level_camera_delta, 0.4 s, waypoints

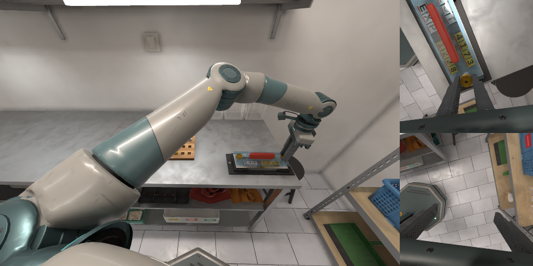R 568 313 -27, 0 100 0, 91 0 -41, 128. L 386 480 393, 0 100 0, 28 0 96, 26. Base. Head 24 41. Camera 551, 0 66 76, 100 0 0

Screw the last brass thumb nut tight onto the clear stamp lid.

R500500500500500500500 L499500501500535499474 B500500500 E499500
